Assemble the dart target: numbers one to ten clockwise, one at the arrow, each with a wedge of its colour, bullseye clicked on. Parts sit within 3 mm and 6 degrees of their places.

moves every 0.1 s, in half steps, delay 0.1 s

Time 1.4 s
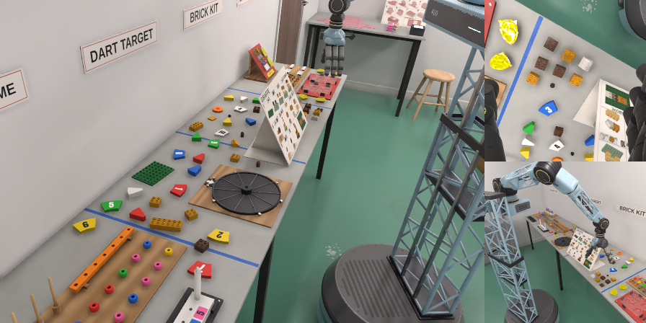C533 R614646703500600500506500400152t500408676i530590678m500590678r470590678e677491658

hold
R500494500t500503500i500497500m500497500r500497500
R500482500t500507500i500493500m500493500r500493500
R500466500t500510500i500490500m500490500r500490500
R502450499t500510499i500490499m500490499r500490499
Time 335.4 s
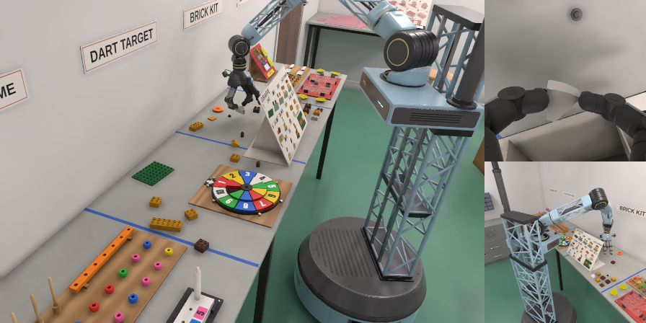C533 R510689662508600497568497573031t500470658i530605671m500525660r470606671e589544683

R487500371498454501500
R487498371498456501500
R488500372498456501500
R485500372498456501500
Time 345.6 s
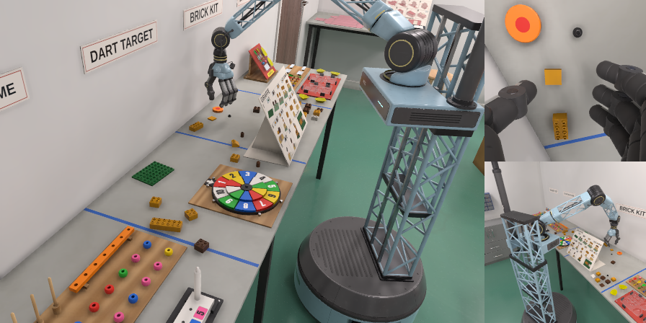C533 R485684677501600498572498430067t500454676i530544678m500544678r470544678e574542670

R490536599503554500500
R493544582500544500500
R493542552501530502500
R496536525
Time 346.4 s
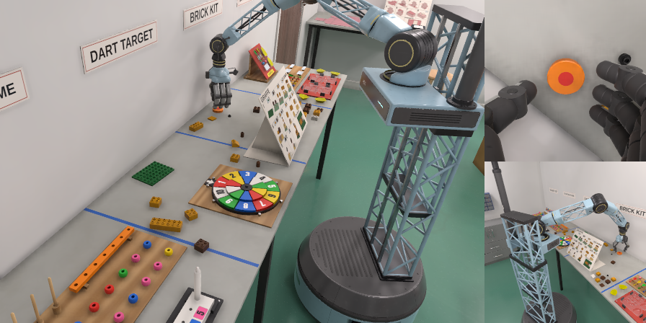C533 R483696697500600499540499408067t500454676i530544678m500544678r470544678e572557675

hold
R503508498500500497500
R505518496
R502532496
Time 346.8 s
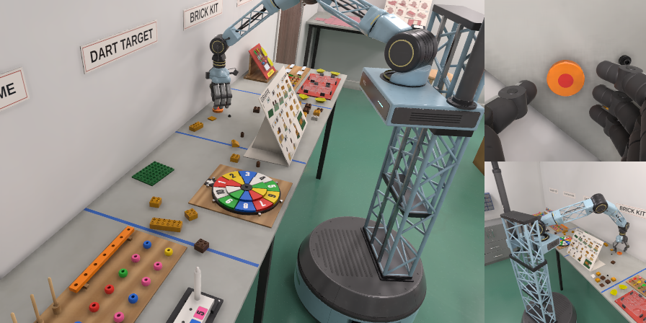C533 R483698697501600499540499408067t500454676i530544678m500544678r470544678e571557675

R500536497
R500528500
R500518500
hold
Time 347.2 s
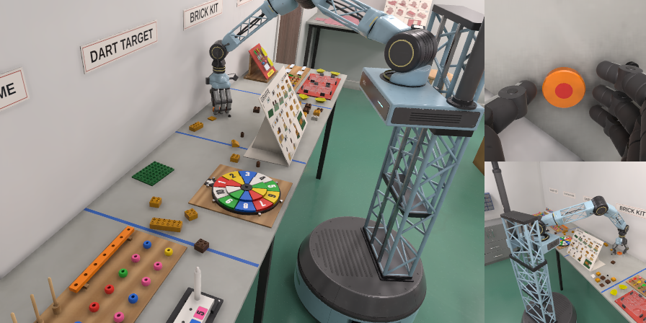C533 R484704697501600499540498408067t500454676i530544678m500544678r470544678e570562675

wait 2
Rt500502500i500498500m500498500r500498500
Rt500505500i500495500m500495500r500495500
Rt500509500i500491500m500491500r500491500
Rt500512500i500489500m500489500r500489500
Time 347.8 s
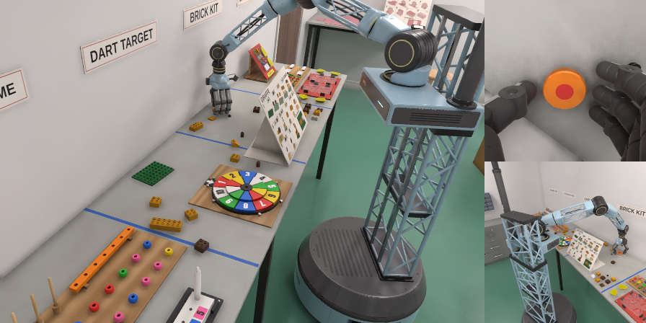C533 R484704697501600499540499408065t500454676i530542678m500542678r470542678e570562675

Rt500503500i500499500m500499500r500499500
Rt500506499i500498499m500497499r500497499
Rt500505499i500499499
Rt500506499i500497499m500496499r500497499
R500502497m500497500r500498500
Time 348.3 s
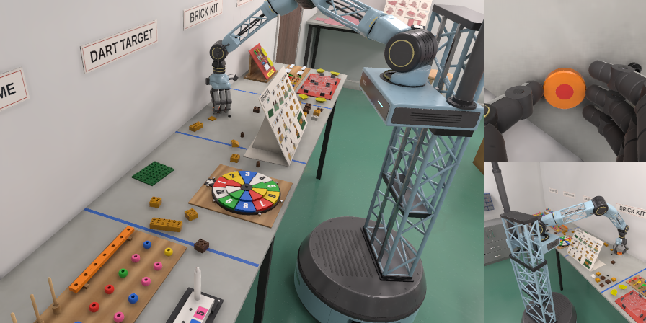C533 R484704697501600499540499408050t500462675i530534677m500535678r470534677e570562675

hold
Ri500499500
Rm500496499r500499500
R499496498i500499500
R499484498
R499466496
R501446492i500499500r500499500
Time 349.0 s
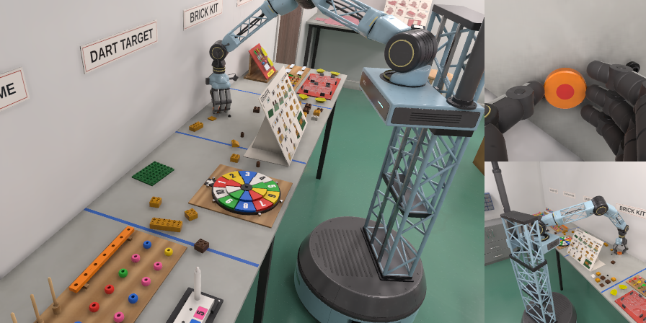C533 R483703697501600499540499408049t500463675i530533677m500535678r470532678e570561675

R502440469
R500444436500496500500m500495499e498436470
R500460401499494498500
R500474381499492498500
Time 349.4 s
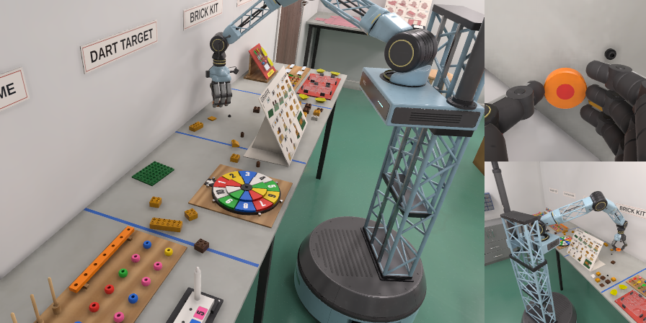C533 R484692691500600499541499409049t500463675i530532677m500535678r470531678e571551672

R502488374499492498500
R503494372500492500500
R501498370500492500500
R500500368500492500500
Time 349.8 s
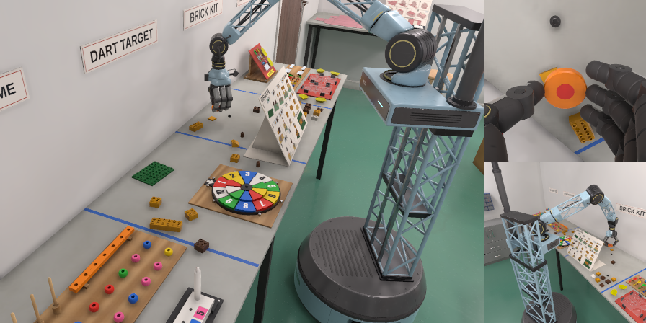C533 R484689666501600499546499411049t500463675i530532677m500535678r470531678e567541662

R500500368499492498500
R500500368499492498500
R500498368499492498500
R501500370500492500500e468480429
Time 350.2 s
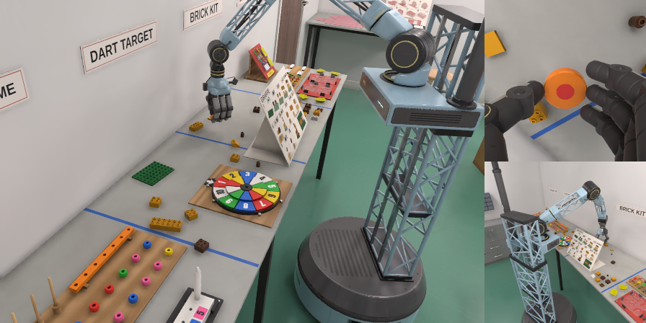C533 R483689640501600500551499414049t500463675i530532677m500535678r470531678e561536650

R503500369498492501500e468482426
R500500368497492500500
R501498370499492498500
R503500372499492498500
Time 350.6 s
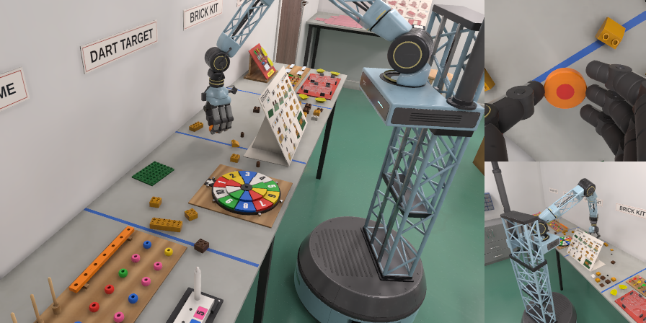C533 R483689613501600499555499417049t500463675i530532677m500535678r470531678e555532636

R506500369500492500500
R511500370500492500500
R521500370500490500500
R531500373500488500500
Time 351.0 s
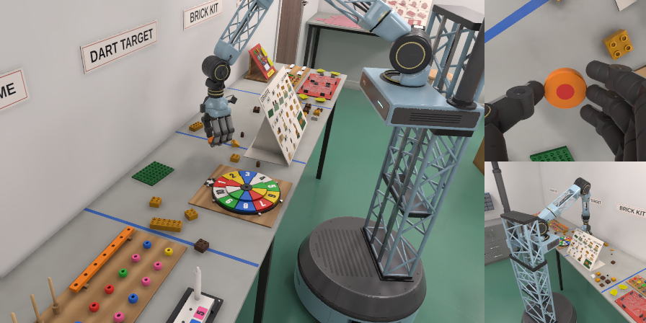C533 R484689587501600499560499420049t500463675i530532677m500535678r470531678e549531620

R540498379498486501500
R550498382498484501500
R559498385500484500500
R569500388499484498500
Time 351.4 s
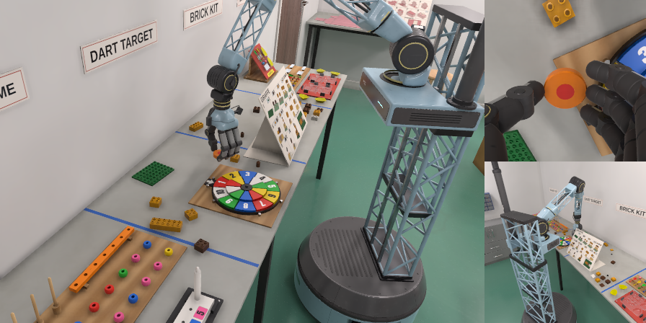C533 R491689562500600499567499426049t500463675i530532677m500535678r470531678e547528605

R571500391499482498500
R574500394500482500500
R570504399500484500500
R564510411499486498500
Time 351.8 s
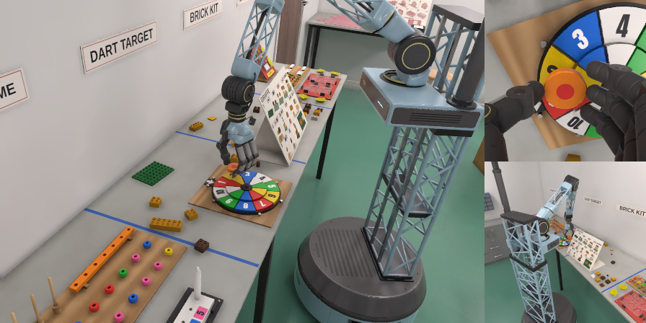C533 R505689539501600500576499435049t500463675i530532677m500535678r470531678e547525589

R545514440499490498500e502502442
R523516471e499506461
R506512488500498500500e497508485
hold
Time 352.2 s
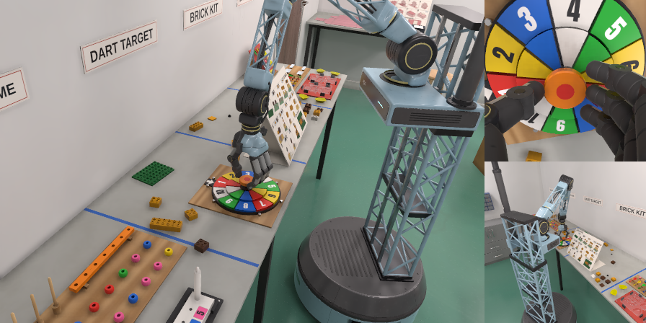C533 R515691526501600500580499440049t500463675i530532677m500535678r470531678e548524577

hold
R500500500
hold
hold
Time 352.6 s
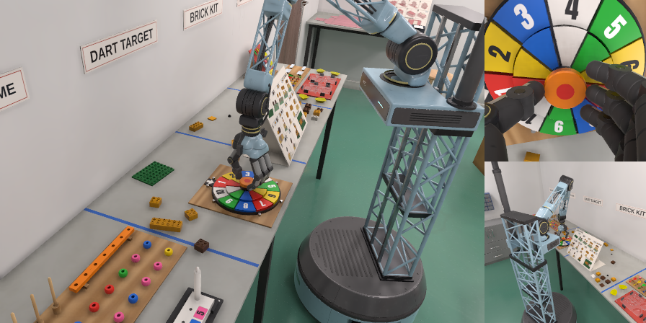C533 R515692525501600500580499441049t500463675i530532677m500535678r470531678e547525577

hold
R500502503
R498506504
R498510504498500501500
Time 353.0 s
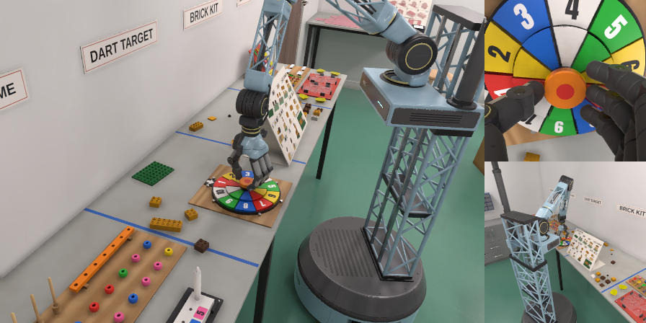C533 R515693526501600500580499441049t500463675i530532677m500535678r470531678e547526577

R500510503
R501512502
R500512500
R500510500
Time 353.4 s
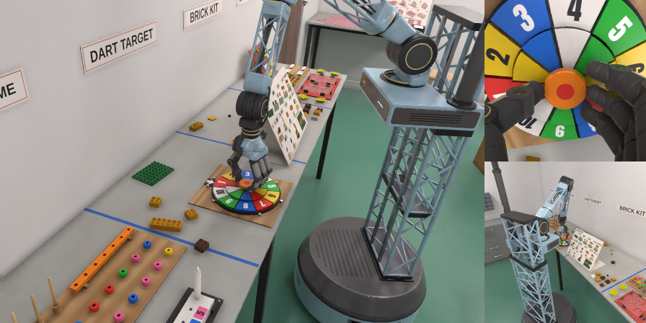C533 R515695526501600499580499441049t500463675i530532677m500535678r470531678e547527577

R500504500
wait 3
Rt500502500m500497500
Rt500501500m500499500
Rt500499500i500501500m500501500r500501500
Rt500499500
Rt500498500i500502500m500501500r500502500
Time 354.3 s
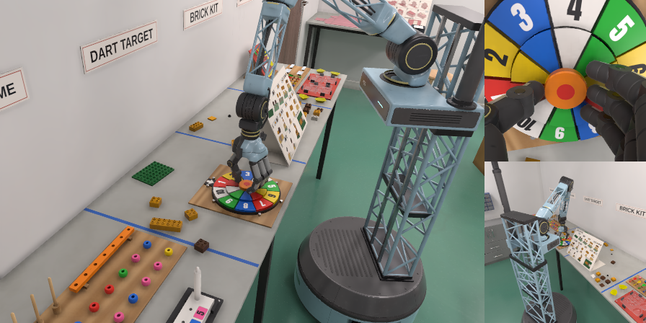C533 R515696526501600499580499441052t500462676i530533677m500537678r470532678e546528576

Rt500498500i500502500m500501500r500502500
Rt500496500i500504500m500504500r500504500
Rt500497500
Ri500504500m500502500r500505500
Ri500503500
R500496500i500503501r500503500
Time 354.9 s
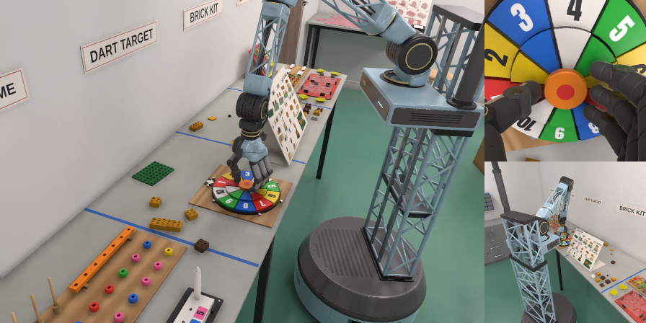C533 R515696526501600499580499441058t500459676i530536677m500540678r470536678e546528576

R500488500
R502482499501500502500
R504482495503500500500
R505488494503500500500
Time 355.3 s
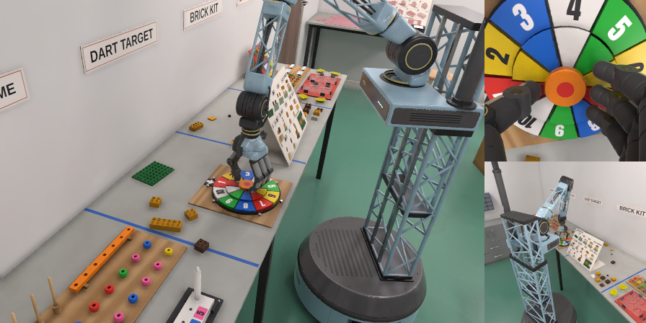C533 R515694526500600499580499441058t500459675i530539678m500540678r470539678e547526577

R502494496
hold
hold
Rt500503500i500496500m500497500r500497500
